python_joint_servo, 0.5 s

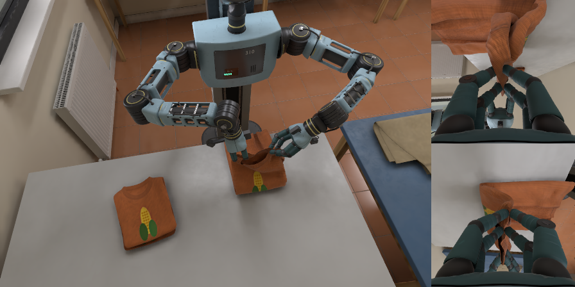R joints 92 35 -80 103 94 -90 -112, 468 -66 959, 8 17 -98, -100 1 -8, 0, tips 19 2 130, 19 17 130, -19 10 132, -19 -6 132. L joints 76 55 -72 108 113 -59 -134, 469 62 959, 6 -74 -67, 100 2 6, 0, tips 19 5 132, 19 -11 132, -19 -6 133, -19 9 132. Torso joints 613. Base. Camera 903 -166 1753, -53 2 -84, 15 99 -6
right.servo_j([1.612, 0.611, -1.390, 1.790, 1.634, -1.571, -1.951])
right.gripper.move(0.000)
right.move_thumb(0.019, 0.002, 0.130)
right.move_index(0.019, 0.017, 0.130)
right.move_middle(-0.019, 0.010, 0.132)
right.move_ring(-0.019, -0.006, 0.132)
left.servo_j([1.322, 0.955, -1.257, 1.891, 1.969, -1.032, -2.345])
left.gripper.move(0.000)
left.move_thumb(0.019, 0.005, 0.132)
left.move_index(0.019, -0.011, 0.132)
left.move_middle(-0.019, -0.006, 0.133)
left.move_ring(-0.019, 0.009, 0.132)
torso.move(0.613)
base.move(0.000, 0.000, 0.000)

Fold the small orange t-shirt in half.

right.servo_j([1.612, 0.610, -1.390, 1.787, 1.634, -1.571, -1.954])
right.move_thumb(0.019, 0.025, 0.113)
right.move_index(0.019, -0.020, 0.107)
right.move_middle(-0.019, -0.033, 0.099)
right.move_ring(-0.019, 0.034, 0.099)
left.servo_j([1.322, 0.954, -1.258, 1.888, 1.969, -1.033, -2.348])
left.move_thumb(0.019, -0.024, 0.112)
left.move_index(0.019, 0.032, 0.099)
left.move_middle(-0.019, 0.036, 0.098)
left.move_ring(-0.019, -0.031, 0.100)
